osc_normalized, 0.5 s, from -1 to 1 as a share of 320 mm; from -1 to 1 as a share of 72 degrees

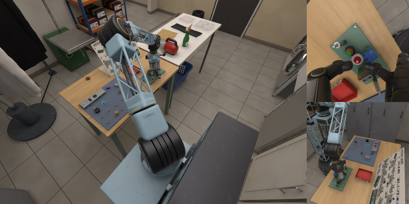R 562 -624 52, 2 -4 -100, -73 68 -4, 24, tips 0 -25 158, 30 116 165, 0 22 160, -30 114 166. Base. Camera -16 144 862, 36 -47 -81, -80 -60 0

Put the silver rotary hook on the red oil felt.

[0.121, 0.230, 0.167, 0.001, 0.004, 0.127, 0.39, 0.000, -0.035, 0.003, 0.000, 0.015, -0.014, 0.000, 0.039, 0.001, 0.000, 0.028, -0.022, 0.000, 0.000, 0.000]
